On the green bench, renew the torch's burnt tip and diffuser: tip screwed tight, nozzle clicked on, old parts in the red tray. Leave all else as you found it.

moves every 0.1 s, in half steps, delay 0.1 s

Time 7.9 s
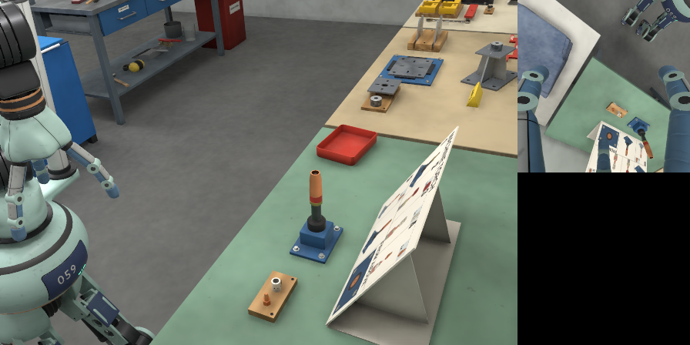C533 R413603400500600500539500592142t500418647i571541647m429541647e358541467

hold
B501502500
B503506500
B506511500
B510517500
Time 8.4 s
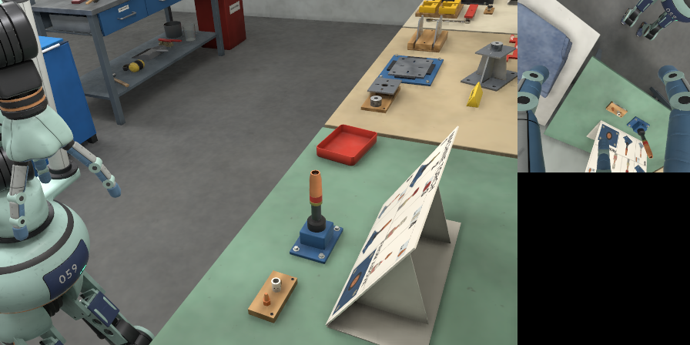C533 R415603401501600500539500592142t500418647i571541647m429541647e360541469

B513522500
B515526500
B517529500
B519532500
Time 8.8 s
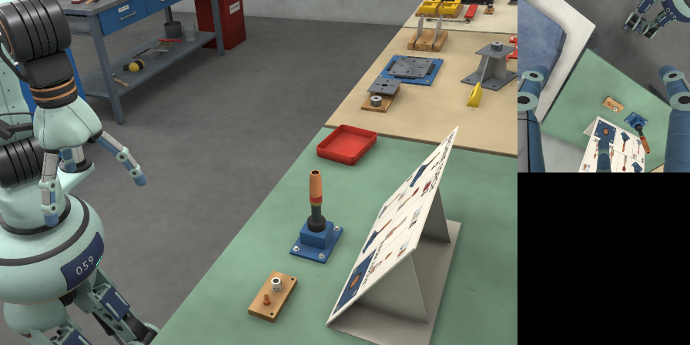C533 R425603409501600500539500592142t500418647i571541647m429541647e370541476

B520534500
B520536499
B520536499
B520534500
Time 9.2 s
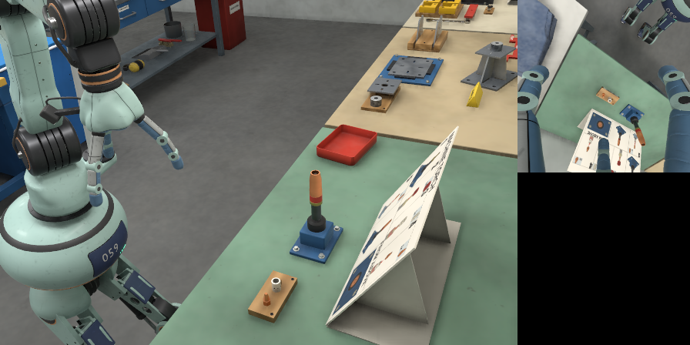C533 R440603420500600500539500592142t500418647i571541647m429541647e384541487

B519533500
B518530500
B516527500
B513524500
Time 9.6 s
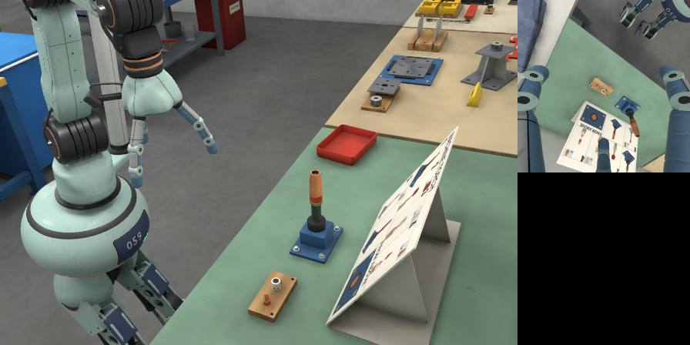C533 R452603429500600500539500592142t500418647i571541647m429541647e397541496

B510519500
B508513500
B505508500
hold
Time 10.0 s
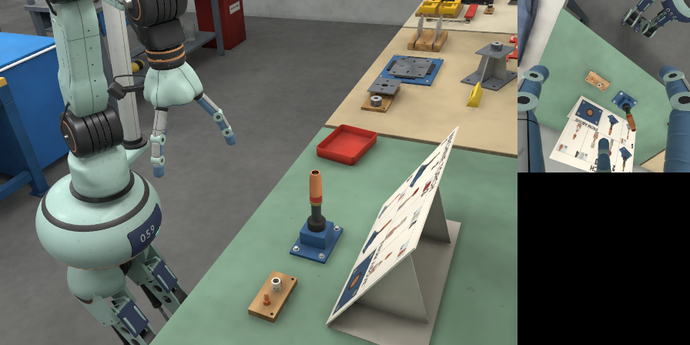C533 R458603433500600500539500592142t500418647i571541647m429541647e403541501

hold
hold
hold
hold
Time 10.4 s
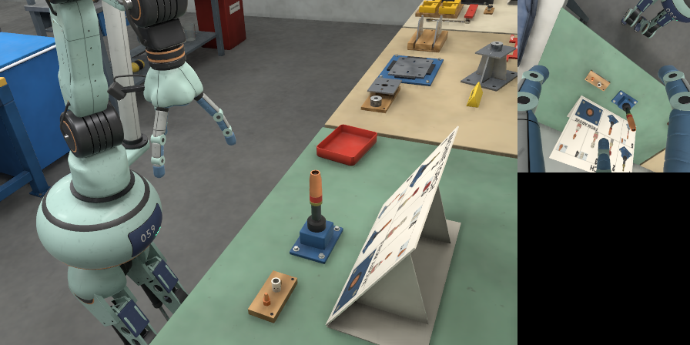C533 R458603433500600500539500592142t500418647i571541647m429541647e403541501

hold
hold
R508504506500510500500t500502500i498499500m502499500
R523508513500520500500t500504501i494497502m506497502
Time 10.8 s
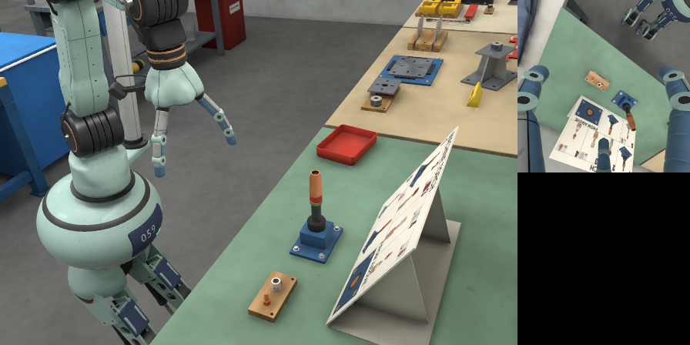C533 R458604434500600500542500591142t500419647i570540647m430540647e403541501

R543512526500524500500t500519505i476486506m524486506
R560518535500526500500t500509499i493496499m507496499
R574526544500530500500t500506498i496498497m504498497
R585532552500532500500t500502497i501500496m499500496
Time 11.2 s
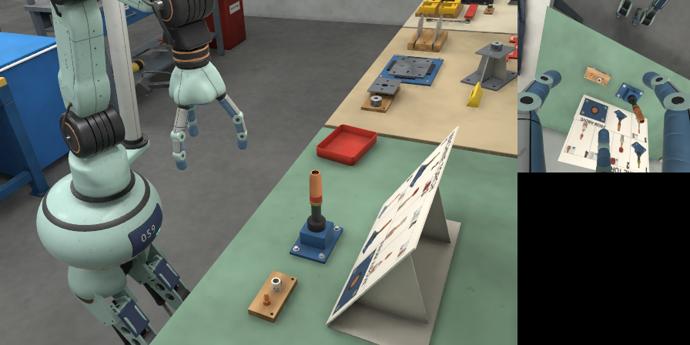C533 R470608441500600500559500580118t500431648i557533648m443533648e406542500

R589534556500534498500t500505499i500500498m500500498
R587534554502534498500t500508500i493496500m507496500
R587536552502536498500t500509500i496498500m504498500
R587540552500536498500t500509500i492495500m508495500
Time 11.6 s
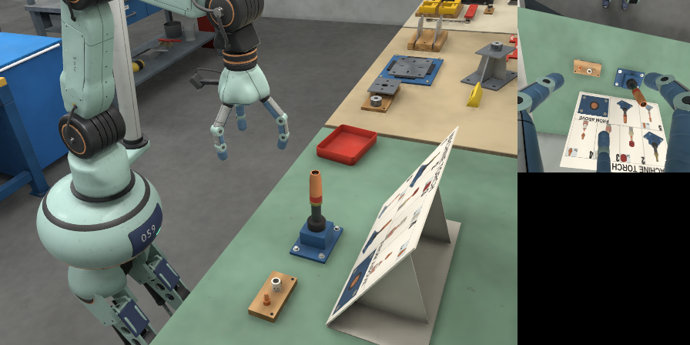C533 R490615453500600500578500562106t500440647i553531647m447531647e415545498

R585546552500536498500t500507500i496498500m504498500
R582548550500536498500t500505500i492495500m508495500
R580556548502534498500t500505500i491495500m509495500
R574562544502532498500t500506500i490494500m510494500
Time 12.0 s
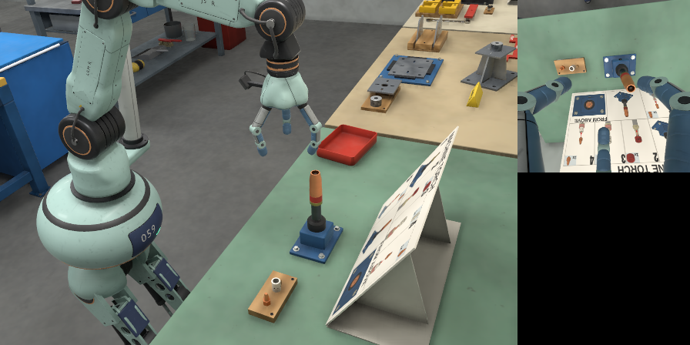C533 R508626465500600500592500539088t500448647i545526647m455526647e428551496

R558564535500530498500t500506500i496498500m504498500
R541562524500530498500i496498500m504498500
R523548513500526498500t500504500i497498500
R508532506502522500500t500504499i494496499m506496499
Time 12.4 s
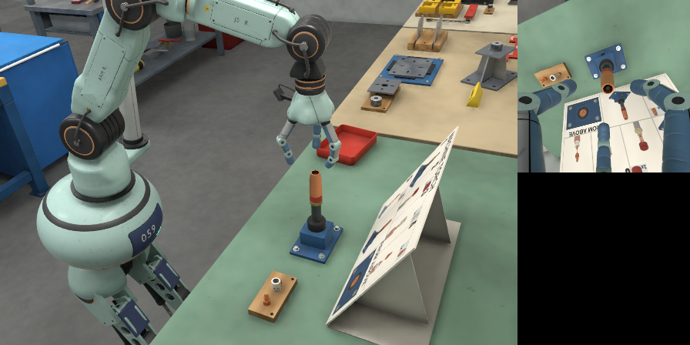C533 R517639471500600499598500518075t500454647i539522647m461523647e437556496

R502516500t500514497i482490495m518490495
R500506498500504500500t500505499i494497499m505497499
Rt500498501i505503501m495503501
hold
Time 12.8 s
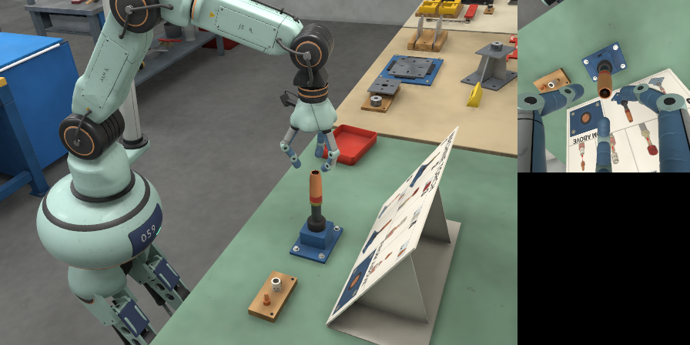C533 R518641471500600500599500512058t500461646i531518645m469518645e437556496

hold
R500510500t500501500i500500501m500500501
R502522500t500505499i493496499m507496499
R502542500t500505500i496498500m504498500
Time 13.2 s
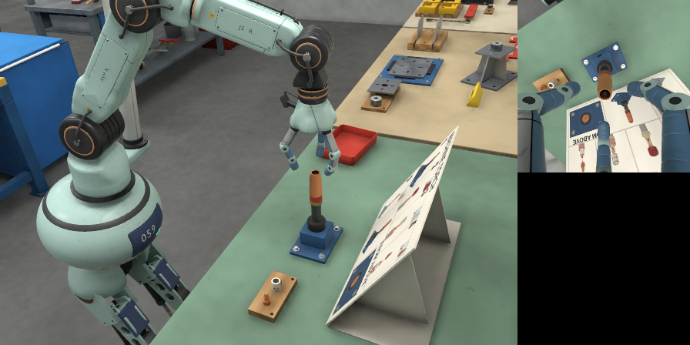C533 R518643471500600500599500512064t500460646i534520647m465520647e438557496

R502556500500500498500t500507499i491495498m509495498
R502556500t500516496i481489494m519489494
R500550500t500504501i497498501m503498501
R498538500t500501501i500499501m500500501
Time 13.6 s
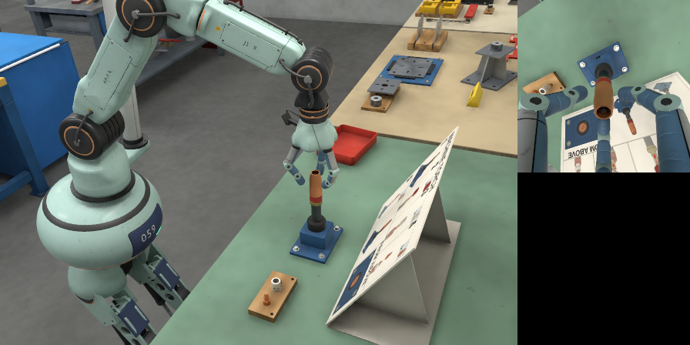C533 R518655471500600500599500512035t500472644i521512644m479512644e441559495

R500524500t500496502i507504503m493504503
R500514500
hold
hold
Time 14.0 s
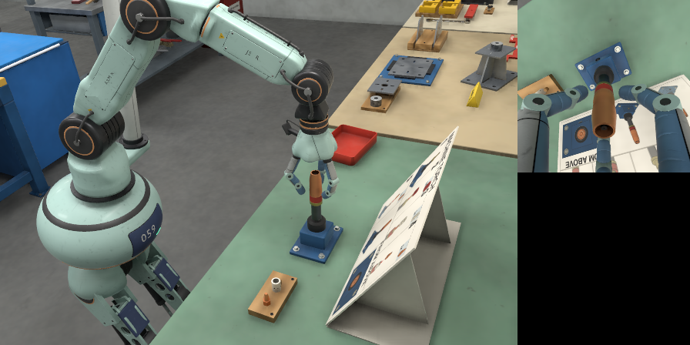C533 R518659471500600500599500512047t500468646i527516646m472516646e442560494

Rt500505500i495497500m505497500
Rt500511500i490494500m510494500
Rt500511500i490494500m510494500
Rt500503500i498499500m502499500
Rt500508497i489494495m511494495
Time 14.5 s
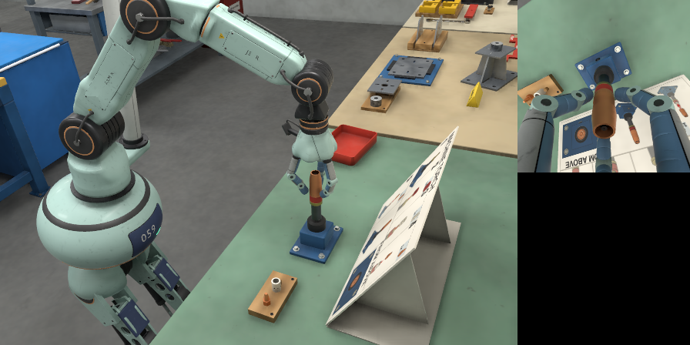C533 R518659471500600500599500512027t500479646i519511647m481511647e442560494

Rt500517492i478487487m522487487
Rt500518492i477487487m523487487
Rt500517491i477487486m522487487
Rt500520489i474486483m524485484
Rt500522488i471484480m527483481
Rt500525486i468483477m530482478
Rt500526485i467482475m531481476
R500494500
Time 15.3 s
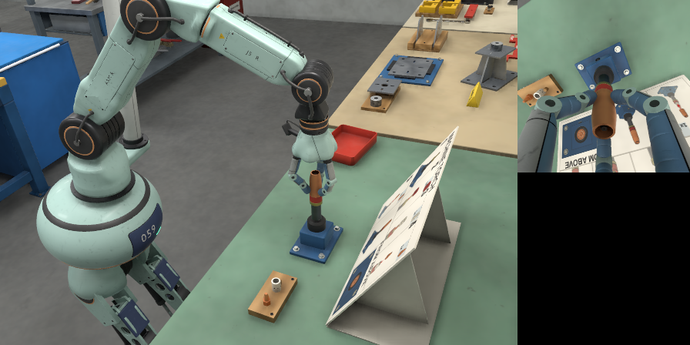C533 R518659471500600500599500512021t500482645i517509645m485510645e442560494

R500490500
R500484500
R500480500
R498484500
R500482500
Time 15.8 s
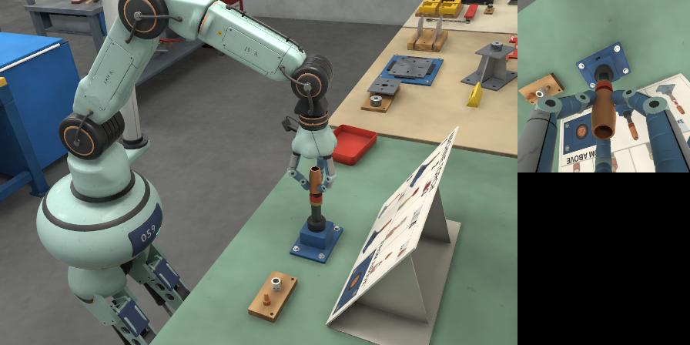C533 R518655471501600500599499512021t500482645i516510645m484509645e441559495

R500472500
R500462500
R500450500
R500446502
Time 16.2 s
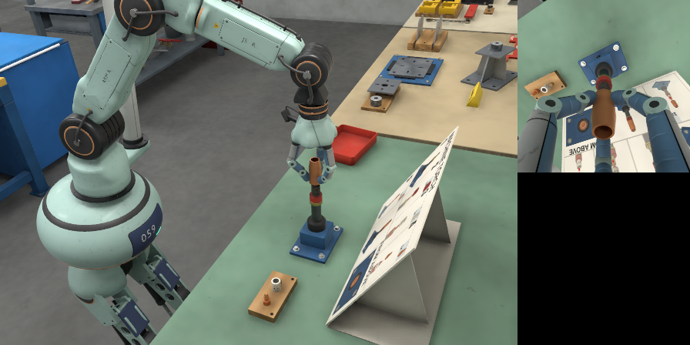C533 R518647471501600500599499512021t500482645i515510645m484509645e439557495

R498452510500504500500
R497470522500512500500
R496498536500522502500
R494522550500532502500
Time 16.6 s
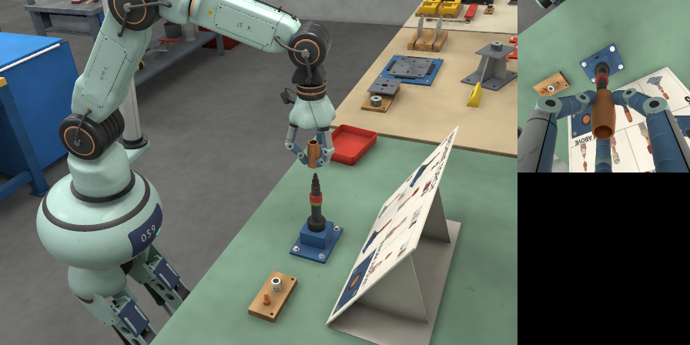C533 R517641476500600500600500503021t500482645i515510645m484509645e436555498

R495546562500540500500
R493562568500546498500
R493576566500550500500
R493580560502550500500
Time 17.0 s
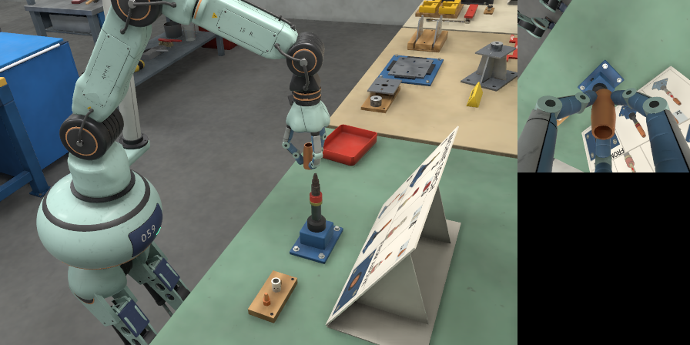C533 R516654490500600499595500469021t500482645i515510645m484508645e438555502

R495586554502552500500i469481476m532483476
R494588546500552500500
R494596540500550500500
R496596532500548498500
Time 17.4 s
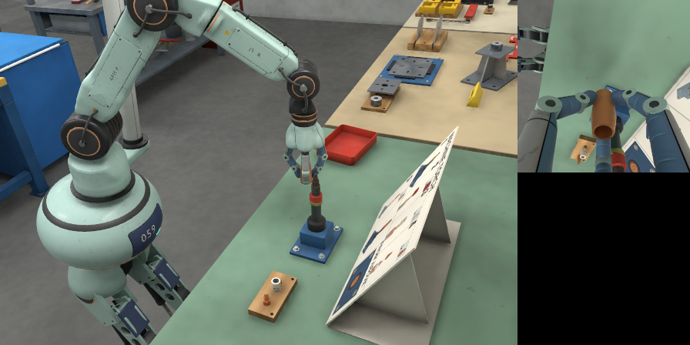C533 R514674500499600500576500435021t500482645i516509645m484509645e445560505

R499588520500546498500
R498578510500542498500
R498560504500534500500
R498542500500526500500
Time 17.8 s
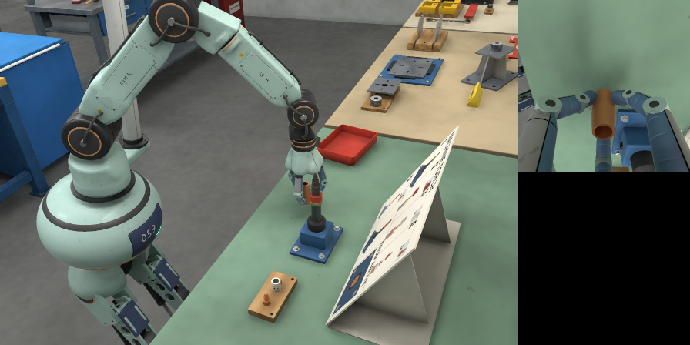C533 R514691503499600499553500415021t500482645i516509645m484509645e453567506

R500524500500514498500
R500514500
R500506500
R500502500500500500500
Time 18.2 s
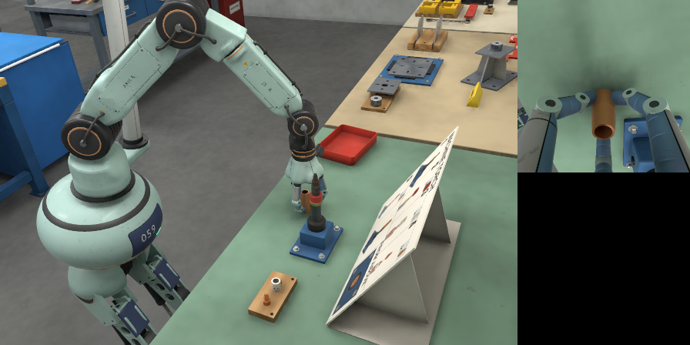C533 R514695503500600499547499412021t500482645i516509645m484509645e454569505

hold
hold
R500500500500498500500t500514493i483489490m518491490
R500500500500496500500t500499500i499500500m501500500
R500500500500496500500t500498500i502501500m498501500
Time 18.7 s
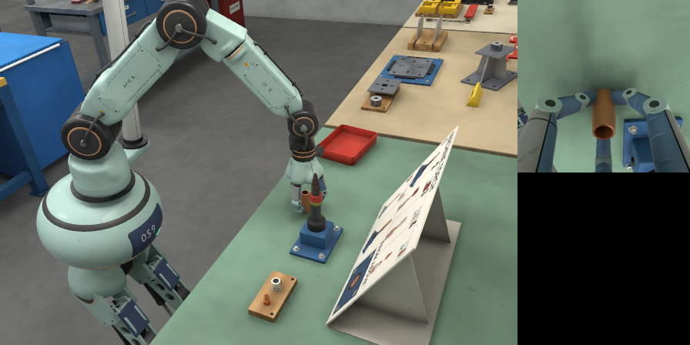C533 R514695503500600499548499412022t500481645i516510646m483509646e454569505

R500500500500496500500t500499500i500500499m500500499
R500498500t500498500i501500500m499501500
R500492500t500497500i503501500m498502500
R500484500t500497500m497502500
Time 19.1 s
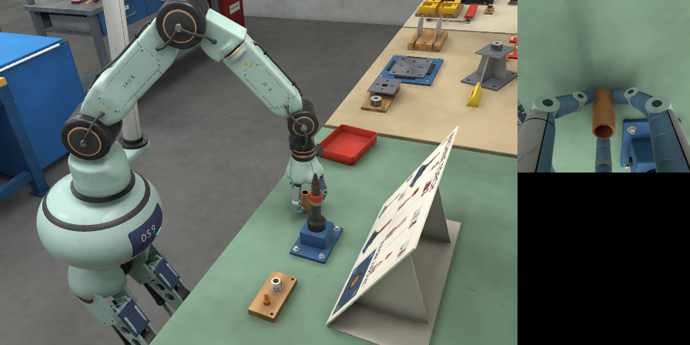C533 R514695503500600499550499413028t500478646i518511646m481511646e454569505

R500476500i503502500
R500466500t500498501i503502501m498501501
R500454500t500498501m498501501
R500440498t500498501m498501501
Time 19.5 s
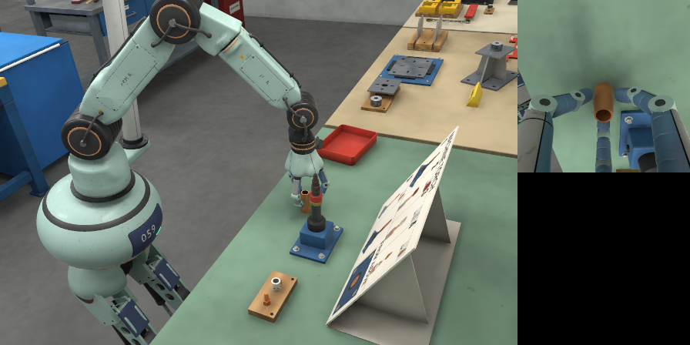C533 R514687503500600499550499413035t500475646i522513646m478512646e450565506

R500428498500502500500t500500501m500501500
R500426494500512500500t500506498i493496497m507496497
R502424490500524500500t500503500i498498500m503499500
R503424484500540502500t500507497i491495497m508495497
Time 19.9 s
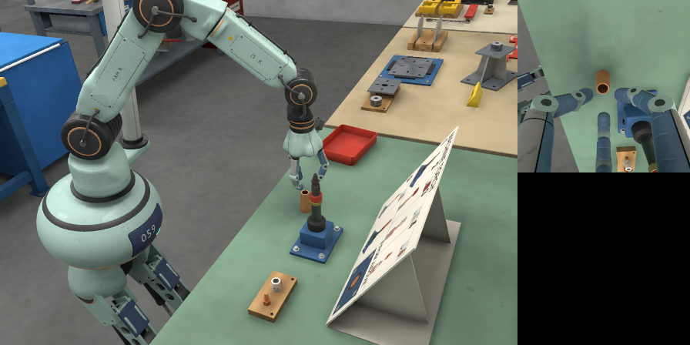C533 R514671502501600499542499409027t500478646i519511645m482511645e442558506

R503426480500554502500t500499500i502501501m498501501
R503428472500562500500t500498501
R504432466500568500500i504502502m496502502
R506434458500574500500
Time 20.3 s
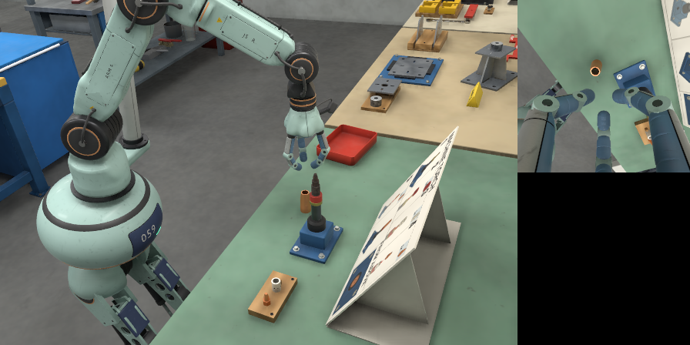C533 R515655496500600500497500400030t500477646i520511646m480511646e437555504

R506440452500576500500
R505446446500576500500
R507454440500578500500
R507466438500578502500
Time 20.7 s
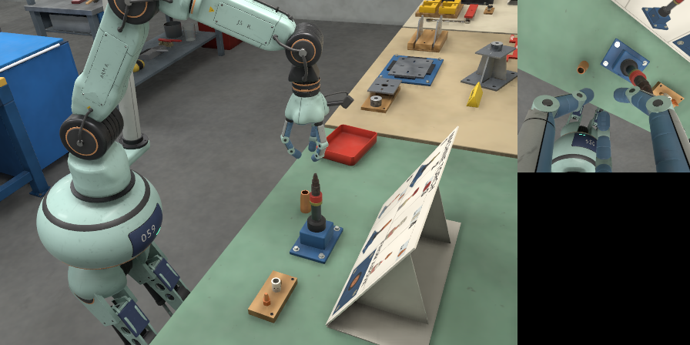C533 R516643485500600500442500418031t500477647i520512647m480512646e435554501

R507480440498578502500
R505496448498576500500
R504510460498572500500
R503524474498566500500
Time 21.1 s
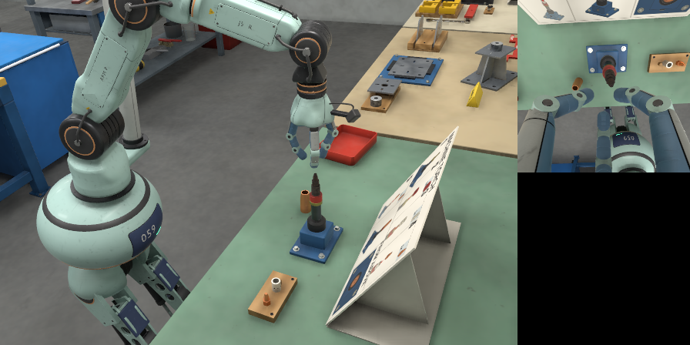C533 R518641473499600500407500463031t500477647i520512647m480512646e437556497

R503534484500562500500
R502540492500552500500
R500538498498540500500
R498532502498522500500
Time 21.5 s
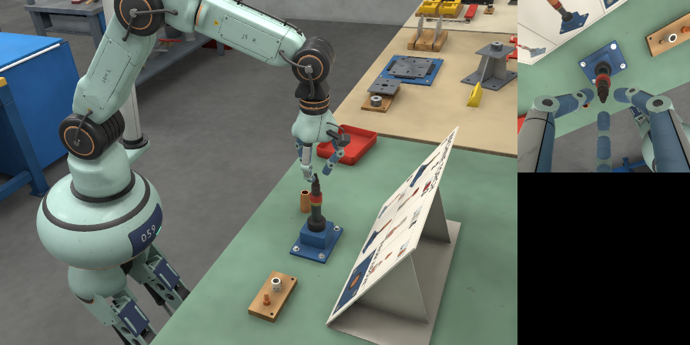C533 R518649471499600500400499502031t500477647i520512647m480512646e440558495

R500526502500508498500
R500518500
R500514500500500500500t500506500i495497500m505497500
R500508500t500504499i497499499m502499499
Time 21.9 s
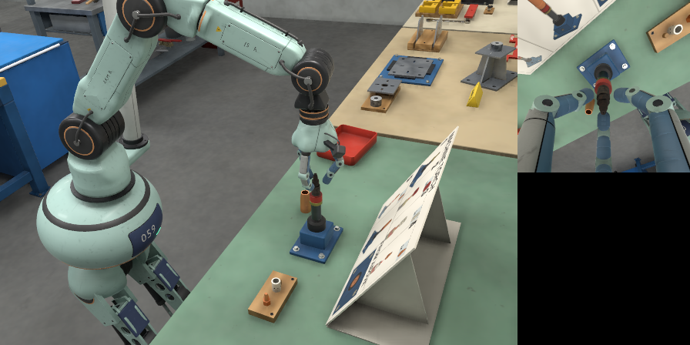C533 R518654471500600500400500506029t500478647i519511647m481511646e441559495

Rt500509496i489494495m510494495
Rt500505500i496498500m504498500
Rt500502501m505497501
Rt500495502i500500503m500500503
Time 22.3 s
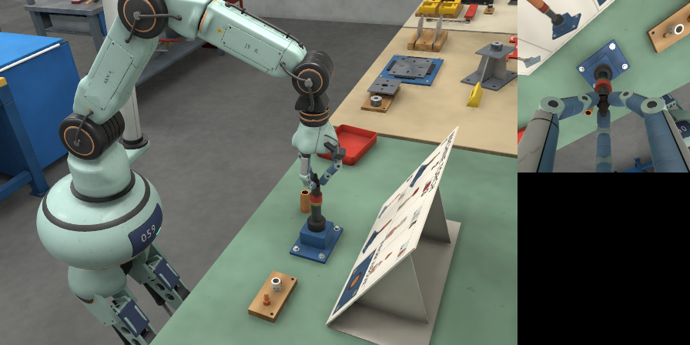C533 R518654471500600500400500505015t500485646i513508646m487508646e441559495

Ri497498501m503499501
Rt500505498i495497497m505497497
Rt500515494i487492491m514492491
Rt500520490i479488484m521488484
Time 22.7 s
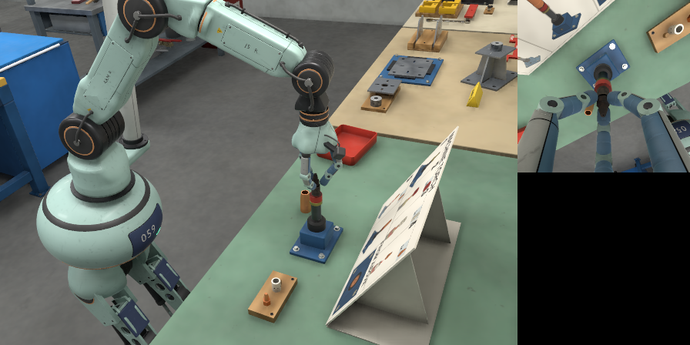C533 R518654471500600500400500505011t500486645i511506646m489506646e441559495

Rt500518491i478488484m522487484
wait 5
R498496498
hold
hold
R498496500500488500500
R500496500500474500500
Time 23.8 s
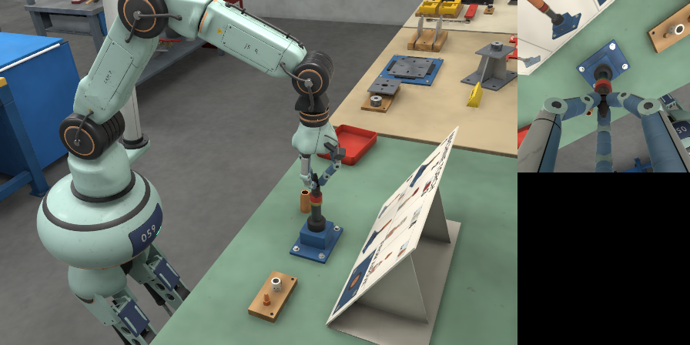C533 R518654471500600500400500504009t500487645i510506645m489506645e441559495

R500496500500462500500
R498496500500448500500
R498496500500426500500t500517490i481487485m523490484
R498496500500406500500
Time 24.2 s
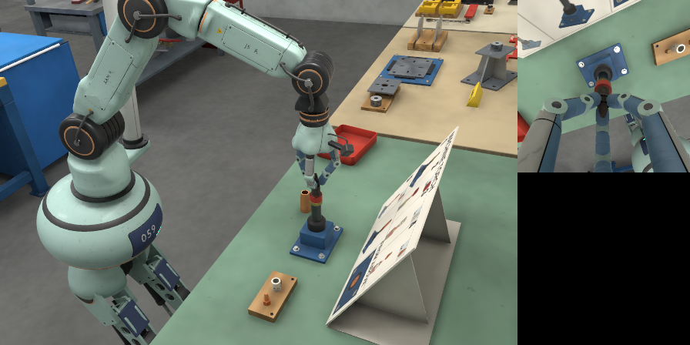C533 R518654471500600500405500470009t500487645i508508645m487504645e441559495

R498496502500398500500i484485487m526493484
R496496502500396500500i486484487m527494483
R496496502500396502500
R498496500500396502500i482486486m525492484
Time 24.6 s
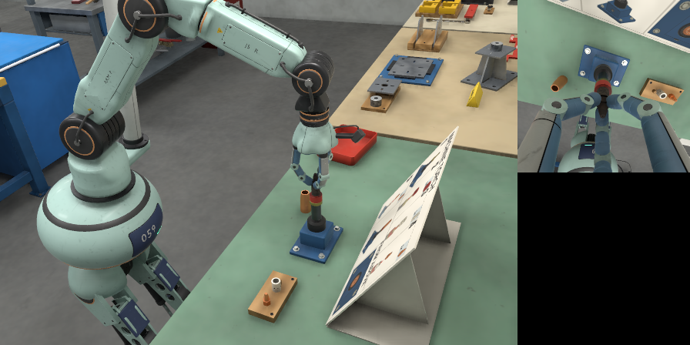C533 R518654471500600500452500412009t500487645i510507645m489506645e441559495

R498496498500398500500
R498496498502396500500i479487485m522489485
R498496498500398500500
R498496498500398500500
